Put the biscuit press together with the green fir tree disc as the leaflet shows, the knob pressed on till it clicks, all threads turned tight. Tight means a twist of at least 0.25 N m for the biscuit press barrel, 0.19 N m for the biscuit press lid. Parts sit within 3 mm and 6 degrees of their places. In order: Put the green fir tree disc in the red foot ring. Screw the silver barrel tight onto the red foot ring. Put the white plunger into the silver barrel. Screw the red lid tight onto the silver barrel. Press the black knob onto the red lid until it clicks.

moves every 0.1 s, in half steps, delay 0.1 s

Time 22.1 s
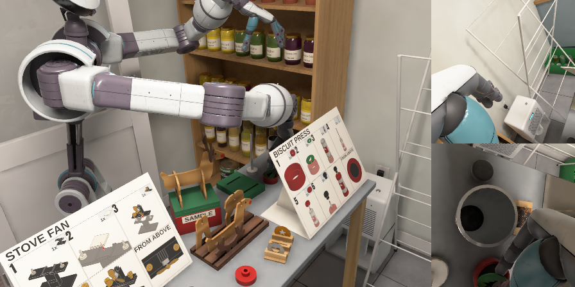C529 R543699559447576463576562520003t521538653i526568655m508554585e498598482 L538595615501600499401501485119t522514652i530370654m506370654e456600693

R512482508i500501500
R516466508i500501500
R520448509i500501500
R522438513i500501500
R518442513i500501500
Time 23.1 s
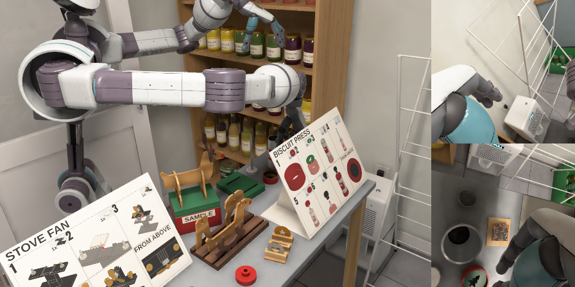C529 R551681564447576463576562520004t521538653i526571655m508554585e499590486 L538595616501600499401501485119t522514652i530370654m506370654e455600693

Ri500501500
hold
Ri500501500 Li499500500m500508500
Li496500500m500539493
Ri500501500 Li493500499m501567467
Li493500499m502563445
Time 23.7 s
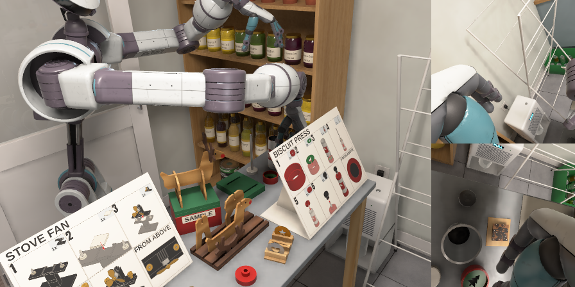C529 R551681564447576463576562520005t521537653i526572655m508554585e499590486 L538594616501600499401501485103t522514652i526371653m505409646e455600693

Ri500501500 Lm503536452
Lm502511473
Ri500501500 Lm501503491
Lm500501493
Ri500501500 Lm500500495
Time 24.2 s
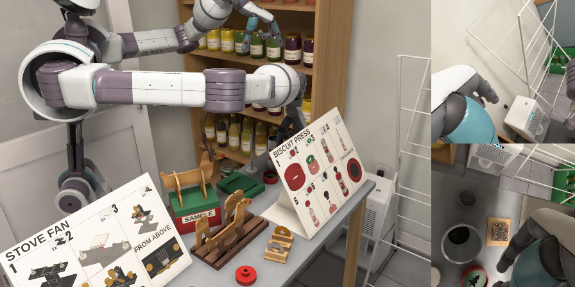C529 R551681564447576463576562520006t521537653i526573655m508554585e499590486 L538594616501600499401501485085t522514652i522371653m509446596e455600693

Rt500498501i501503501
Rt500489502i501516503m500499512
Rt500475503i503528503m499508539
Rt501459500i505537501m499539563
Rt501459497i507539497m501567555
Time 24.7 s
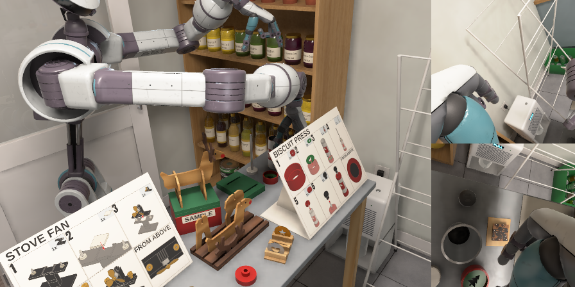C529 R551681564447576463576562520045t521514656i529600659m507561624e499590486 L538594616501600499401501485086t522514652i522371653m509445593e455600693

Ri503526496m504561531
Ri503517496m500536507
Rm500518500
Rm499511500
Rm500508500
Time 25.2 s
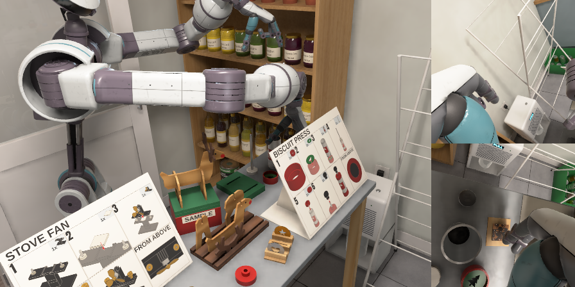C529 R551681564447576463576562520119t522487652i534630654m509627655e499590486 L538594616501600499401501485086t522514652i522371653m509445593e455600693

Rt500506502i500498501m500496500 L502504500498502500500t500498501i500509502
Rt500509501i500495501m500491499 L510518496492506502500t500495501i500512502
R500496500500504498500t500512501i500491501m500489500 L520538493484514504500t500492501i500514501
R500482500504518490500t500512500i500490500m500490500 L534566489476522507500t500489501i500512500
R500464500509530480500t500510500i500490500m500490500 L544584485468528507500t500488501i500511500
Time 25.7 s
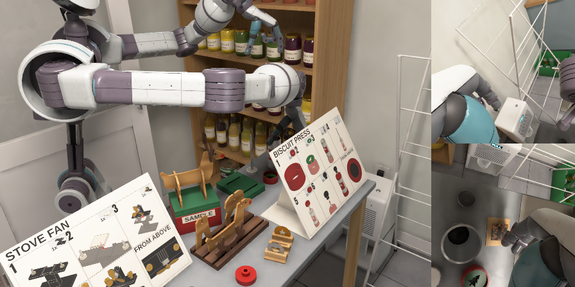C529 R550680564447577465577561518103t522497653i534622655m509620654e499590486 L541600614498600491400497493073t522509653i522385654m509445593e454604693

R496454504511540470500t500510500i500490500m500489500 L549596478460534509500i500511500
R488452510511548466500t500511500i500490500m500489500 L551604476456536509500t500495498i500507500
R485458522507552464500t500512500i500489500m500489500 L555610476456538509500t500494499i500505500
R483468535503552462500t500510500i500489500m500489500 L557612476456538509500t500491499
R481476547501550462500t500502500i500490500m500495500e507472528 L559612476454536511500t500495500
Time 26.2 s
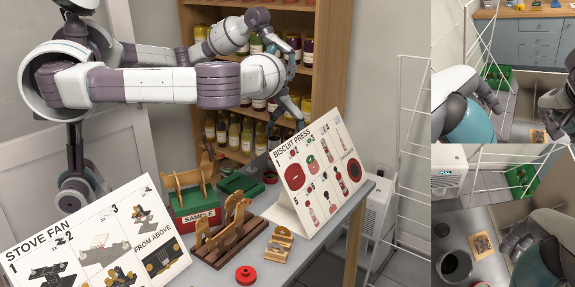C529 R549669568465593491593534485070t522514653i534606655m509603655e496582474 L554626607480590460404491528053t522495653i522397654m509445593e451626689

R480480553499550462500t500501500i500496500m500496500 L557612476456536511500t500494500
R480484553499550464500t500502500i500496500 L553604474460534509500t500497500i500502500
R479492549497546466500 L543596473464528507500i499500500
R485516532497532476500t500501500i500498500m500499500 L521576473478516505500t500498500i500502500
R491534518498516488500t500502500i500497500m500498500 L501556478492506500500i500499500
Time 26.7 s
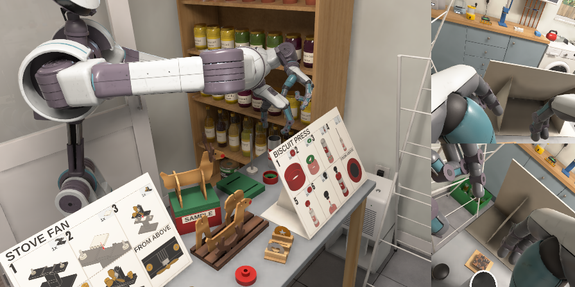C529 R545666582498600501582502443059t522518653i533597655m509598655e499579489 L567655599456567440419499559046t522488653i521399654m509445593e461640664

R494528506498506496500t499500500i500499500m500499500 L496528488498502498500
Rt499501500i500500499
Ri500501500m500501500
R500502500
L500504500
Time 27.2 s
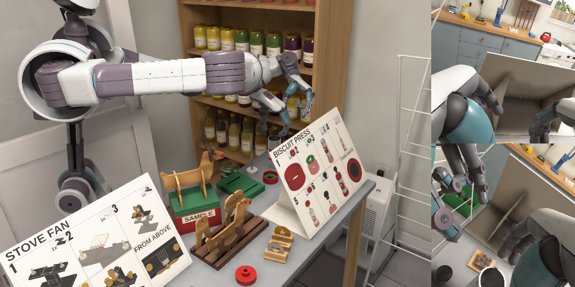C529 R544670583500600500581500441058t521518654i534597655m509597655e500581492 L566659597456567440420500559045t522487653i522398654m509445593e460642663

hold
hold
R500500500 L500500502
hold
hold
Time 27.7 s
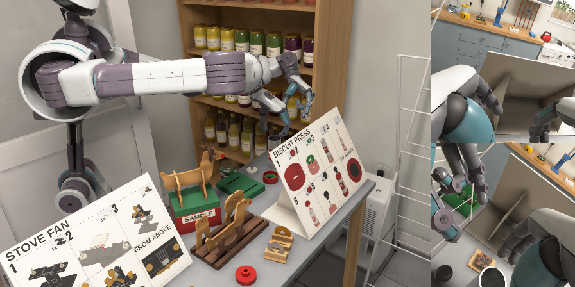C529 R545670583500600500581500441058t521518654i534597655m509597655e500581492 L566659597456567440419500559045t522487653i522398654m509445593e460642663

hold
R502518500
R502536500
R500544500
R502538500
R502534500
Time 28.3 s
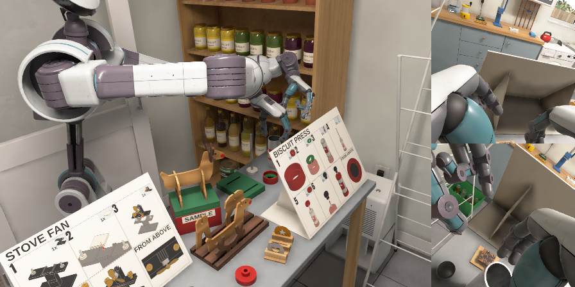C529 R545677583500600500581500441058t521518654i534597655m509597655e500585493 L566659597456567440419500559045t522487653i522398654m509445593e460642663

R500530500
R498518500
hold
R500500500
hold
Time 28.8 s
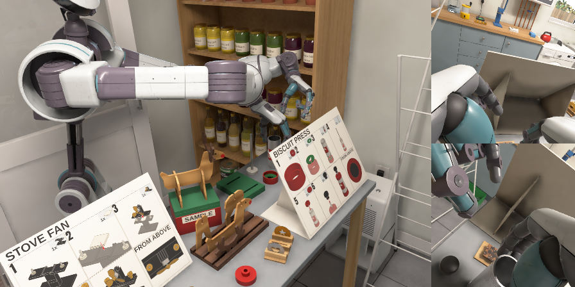C529 R545682583500600500581500441058t521518654i534597655m509597655e500588494 L566659597456567440419500559045t522487653i522398654m509445593e460642663

Rt500502500i500498500m500498500
Rt500505500i500495500m500495500
Rt500505500i500495500m500495500
Rt500505500i500494500m500495500
Rt500504500i500494500m500495500
Rt500504500i500494500m500495500
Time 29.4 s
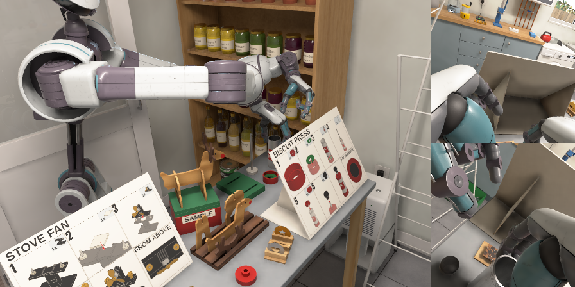C529 R545682583500600500581500441047t521524654i534590655m509591655e500588494 L566659597456567440419500559045t522487653i522398654m509445593e460642663

Rt500505499i500497499m500498499
Rt501516497i499493498m500494498
Rt502527493i499488497m500489496
Rt503530492i498486497m500487496
R500494500t503530492i498484496m499485495
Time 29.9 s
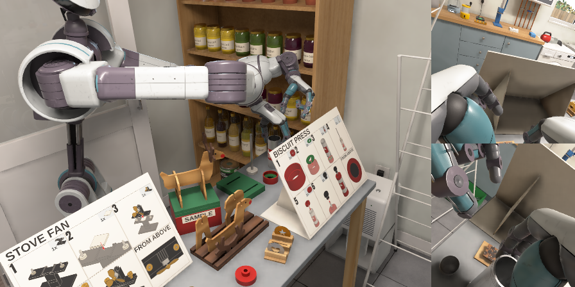C529 R545682583500600500581500441042t521526653i534589655m509590654e500588494 L566659597456567440419500559045t522487653i522398654m509445593e460642663

R500476498500498500500
R498456494500492500500 L498502498
R493450482500470500500 L492510488
R489458468500446500500 L483524478
R489464458500434500500 L473540463e480530503
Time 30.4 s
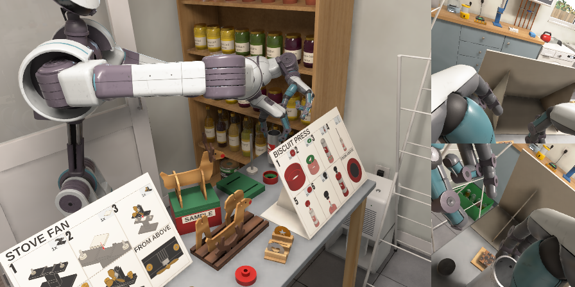C529 R544674581500600499589499454042t521527653i534589654m508590654e499582488 L566660596456567440419500559045t522487653i522398654m509445593e460643663

R487464456502432502500 L467550453e474538503
R487464458502432502500 L464554451
R487468460502432502500 L462560451
R489468460502432500500e451472403 L460558449
R489466460502432500500 L460558447
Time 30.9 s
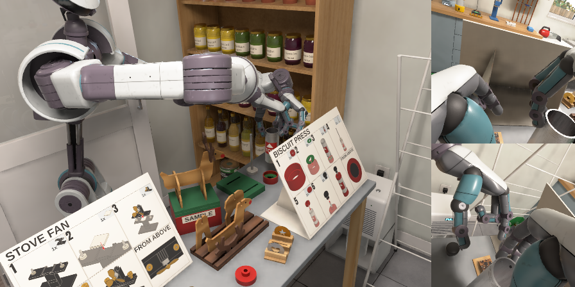C529 R541665570500600499599500516042t521527653i534589654m508590654e490574461 L556675583456567440419500559045t522487653i522398654m509445593e453653662

R489464460502432502500 L460558447
R489468458502432502500 L462556449
R491472462502438502500 L467550455
R491480468502446502500e469464467 L471544463
R495498478502460502500e484474484 L477534471
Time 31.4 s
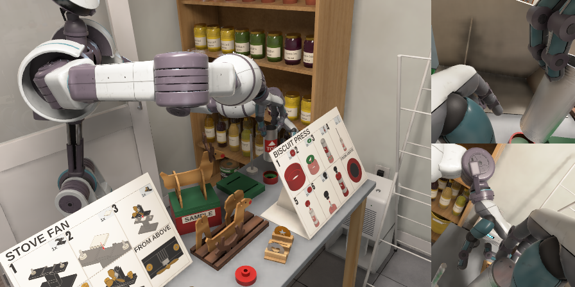C529 R538657559501600499571500570042t521527653i534589654m508590654e478566441 L546689570456567440419500559045t522487653i522398654m509445593e445664659

R500520488502478502500e496502494 L483526480
R500528494500490502500e502514498 L492516488
Re502506502 L498506494
hold
R498500500
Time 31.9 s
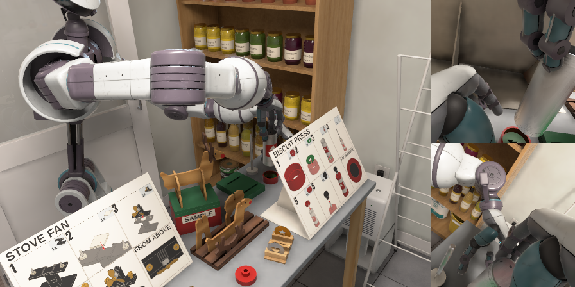C529 R537660557500600500560500580042t521527653i534589654m508590654e476565439 L544694566456567440419500559045t522487653i522398654m509445593e442668657

hold
R500500500
L500502498
L494516490
L489530482
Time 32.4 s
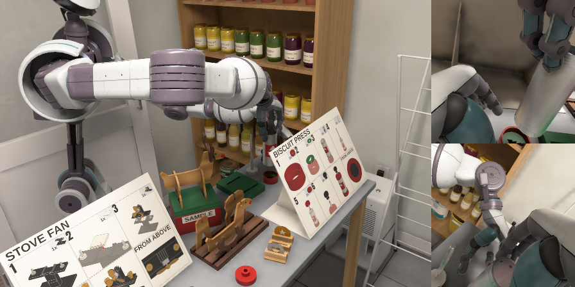C529 R537660557500600500560500580042t521527653i534589654m508590654e476565439 L543695565456567440419500559045t522487653i522398654m509445593e442668657

L487534478
L487530480
L487530482
L488528484
L490524484
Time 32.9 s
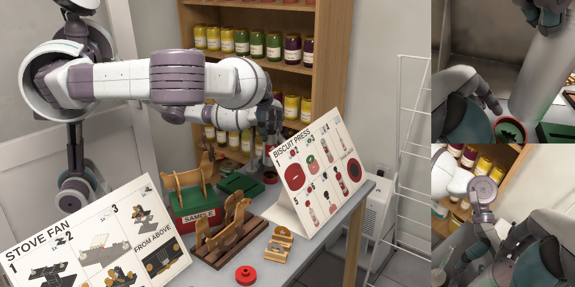C529 R537660557500600500560500580042t521527653i534589654m508590654e476565439 L540704560456567440419500559045t522487653i522398654m509445593e439673654

L490522486
L494514492
L498504498
Lt499499500
hold
